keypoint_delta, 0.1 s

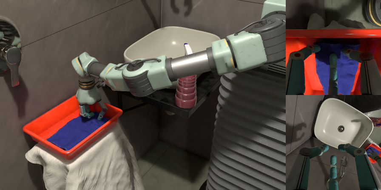R 156 316 1467, 0 100 0, -61 0 -79, 30, tips 0 -23 147, 20 12 147, -20 12 147. L -213 768 1039, -1 100 5, 99 2 -11, 44, tips 0 34 147, 41 -24 147, 7 4 132. Camera 1482, 0 54 84, 100 1 0

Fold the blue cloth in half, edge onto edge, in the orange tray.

R500500500503500503497500496t500500500i500500501m500500501 L506500495t500499500i500500500m500500500
